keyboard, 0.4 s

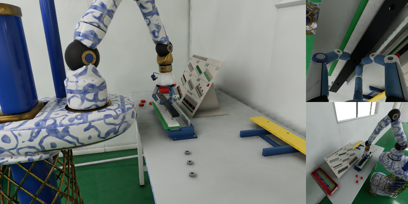R 57 318 964, 4 100 -2, 99 -4 17, 25, tips 0 -26 134, 13 13 130, -12 13 130. Base. Camera 406, -1 30 95, 100 4 0

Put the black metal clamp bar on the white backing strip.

> a1 f4 w1 x15 thumb 0 0 -1 index 1 -2 0 middle -1 -1 1
